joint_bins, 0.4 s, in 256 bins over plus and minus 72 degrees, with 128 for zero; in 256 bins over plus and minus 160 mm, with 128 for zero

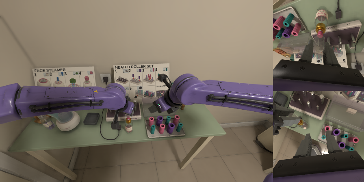R joints 154 63 47 135 -61 -71 -120, 442 -170 241, 47 23 -85, 43 -90 0, 40. L joints 125 18 66 106 -64 -62 67, 491 -47 178, 36 -25 -90, 57 82 0, 30. Torso joints 710. Base. Camera 134 -17 616, 75 -15 -64, -20 -98 0

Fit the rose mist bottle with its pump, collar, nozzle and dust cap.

128 128 128 128 128 128 128 109 127 128 127 128 126 129 128 55 128 128 128 128
